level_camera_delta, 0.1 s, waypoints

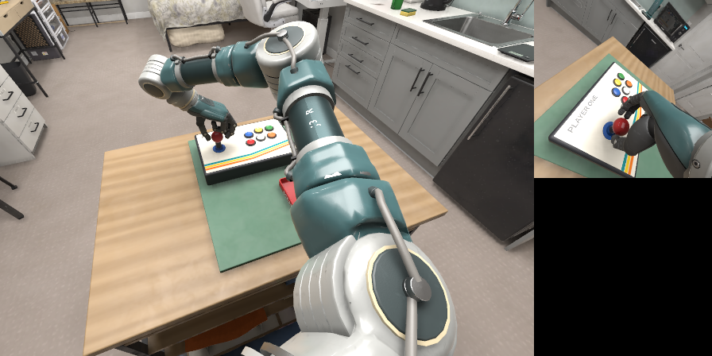R -148 440 578, -1 100 0, 94 1 35, 40, tips 15 20 124, 24 75 126, 6 75 125, -10 41 59, -22 40 54. Head -56 47. Camera 555, 0 74 68, 100 0 0

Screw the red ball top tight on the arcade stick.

R500501499500422500501t500499500i500500500m500500500r501498505l501498503 E501500
